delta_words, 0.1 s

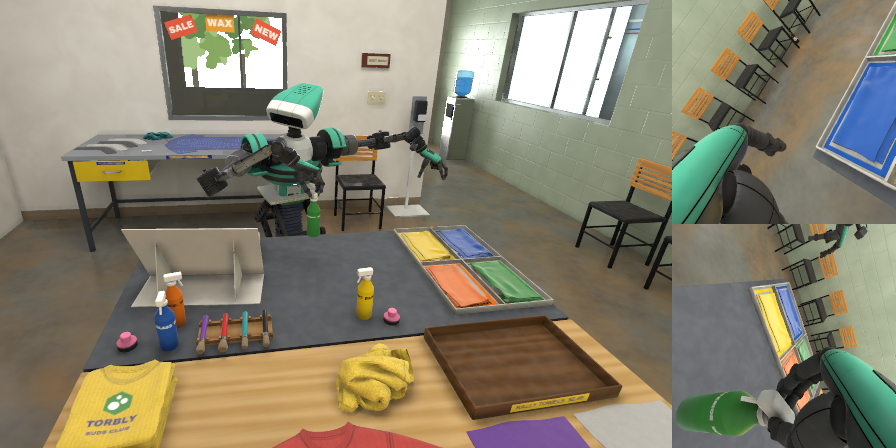R -69 517 1427, 24 89 -38, 86 -2 50, 12, tips 15 34 123, 22 61 125, 6 62 124, -10 43 56, -22 42 51. L 482 546 1807, 9 99 9, -96 6 28, 96, tips 15 12 123, 23 -102 125, 6 -106 125, -10 -40 66, -22 -39 60. Base. Camera 806, 2 41 91, 100 -4 0

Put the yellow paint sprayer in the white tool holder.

R up 1 away 1 tipaway 0 close 12t502522491i499486494m499491496r500499500l500500500 L away 1 tipaway 0t500501500i500496498m500500500r500500500l500500500 B501503425
